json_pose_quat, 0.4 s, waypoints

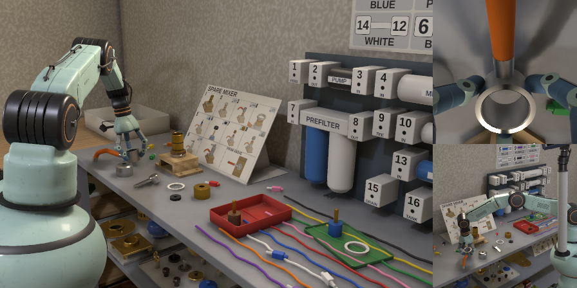R 448 467 42, 8 -17 -98, 98 17 5, 47, tips 0 -32 146, 28 16 147, -27 16 146. Base. Camera -345 -907 547, 63 72 -29, 75 -66 -1
{"arm": {"position": [0.448, 0.467, 0.042], "rotation": [0.085, 0.642, 0.761, -0.038], "gripper": 0.047, "thumb": [0.000, -0.032, 0.146], "index": [0.028, 0.016, 0.147], "middle": [-0.027, 0.016, 0.146]}, "base": [0.000, 0.000, 0.000]}

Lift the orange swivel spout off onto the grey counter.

{"arm": {"position": [0.449, 0.464, 0.029], "rotation": [0.068, 0.657, 0.751, -0.026], "gripper": 0.033, "thumb": [0.000, -0.009, 0.137], "index": [-0.001, -0.002, 0.130], "middle": [-0.001, -0.001, 0.132]}}
